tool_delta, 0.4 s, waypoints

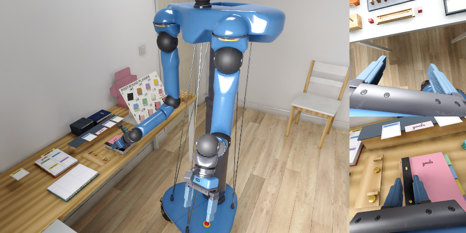R -400 872 1152, -68 60 42, 52 0 85, 26. L 54 674 516, -16 89 -43, -65 23 72, 94. Base. Camera 919, -2 51 86, 100 4 0

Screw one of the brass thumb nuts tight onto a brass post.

R501500498500500500506 L500500500
